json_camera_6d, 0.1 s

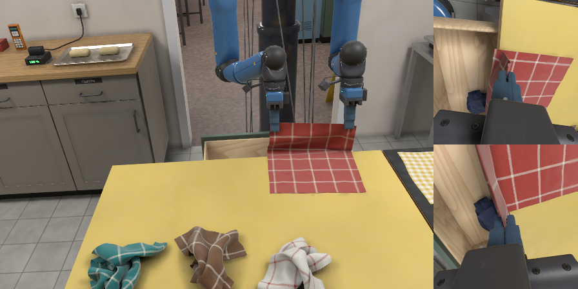R 189 -56 1270, 5 95 31, -10 32 -94, 6. L 422 -64 1242, 6 95 32, -9 32 -94, 2. Base. Camera 1547, -7 -84 -54
{"right": {"position": [0.189, -0.056, 1.270], "rotation": [0.994, -0.021, -0.108, -0.096, 0.315, -0.944], "gripper": 0.006}, "left": {"position": [0.422, -0.064, 1.242], "rotation": [0.994, -0.023, -0.104, -0.091, 0.323, -0.942], "gripper": 0.002}, "base": [0.000, 0.000, 0.000]}

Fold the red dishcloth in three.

{"right": {"position": [0.189, -0.053, 1.278], "rotation": [0.994, -0.020, -0.107, -0.094, 0.340, -0.936], "gripper": 0.000}, "left": {"position": [0.422, -0.060, 1.252], "rotation": [0.994, -0.022, -0.103, -0.089, 0.348, -0.933], "gripper": 0.000}, "base": [0.000, 0.000, 0.000]}
